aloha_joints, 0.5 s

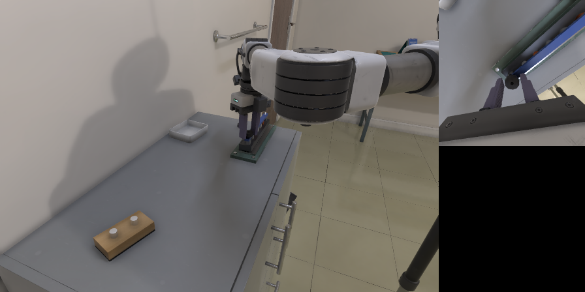R joints -65 89 94 121 93 87 141, 652 32 77, -1 0 -100, -30 -95 0, 34. Torso joints 650. Base. Camera 322 676 419, 49 -73 -48, -82 -57 3
[-1.133, 1.548, 1.641, 2.111, 1.622, 1.527, 2.469, 0.31, 0.650, 0.000, 0.000, 0.000]

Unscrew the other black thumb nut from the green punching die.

[-1.133, 1.548, 1.638, 2.112, 1.621, 1.530, 2.599, 0.00, 0.648, 0.000, 0.000, 0.000]
